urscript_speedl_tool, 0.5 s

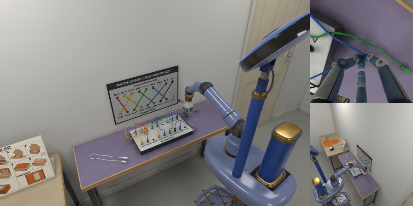R 221 1124 1418, -7 100 -4, 91 8 42, 0, tips 0 -7 148, 8 5 148, -6 4 149. Base. Camera 1157, -3 57 82, 100 6 0

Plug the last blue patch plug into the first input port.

speedl(in_tool([0.025, -0.033, -0.181, 0.00, 0.01, 0.00]), a=5)
rq_move(255)
set_thumb([0.000, 0.016, -0.009])
set_index([-0.022, -0.012, -0.014])
set_middle([0.022, -0.013, -0.014])
set_base([0.000, 0.000, 0.000])
